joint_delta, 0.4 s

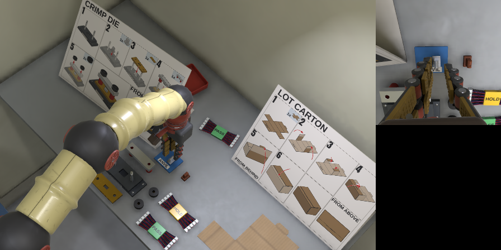R joints 17 36 35 60 0 48 11, 698 -203 855, -1 0 -100, -47 -88 0, 20. Torso joints 240. Base. Camera -166 -394 2489, 51 9 -86, 27 -96 6

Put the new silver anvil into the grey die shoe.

R496502498498501503499500 B500500500
